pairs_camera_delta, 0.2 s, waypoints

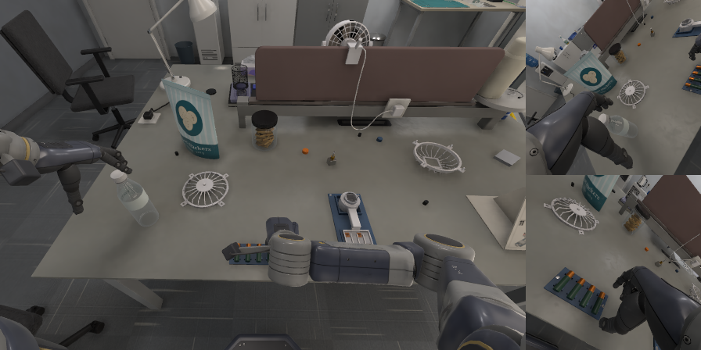R 28 188 597, 0 66 75, 0 -75 66, 42, tips 15 8 125, 15 86 126, 6 43 74, -10 41 66, -22 39 59. L -334 25 474, -1 67 74, -42 67 -61, 96, tips 15 12 123, 21 -106 124, 4 -106 125, -13 -107 122, -28 -104 102. Base. Head 0 48. Camera 625, 0 -67 -75

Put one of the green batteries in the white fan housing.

R: position x=-2 y=+0 z=-1 grip=+1 thumb thumb_x=+0 thumb_y=+0 thumb_z=+0 index index_x=+0 index_y=+0 index_z=+0 middle middle_x=+0 middle_y=+0 middle_z=+0 ring ring_x=+0 ring_y=+0 ring_z=+0 little little_x=+0 little_y=+0 little_z=+0 | L: position x=-3 y=+1 z=+0 rotation rx=+0.0 ry=+0.0 rz=-0.1 | base forward=+0 left=+0 turn_left=+0.0
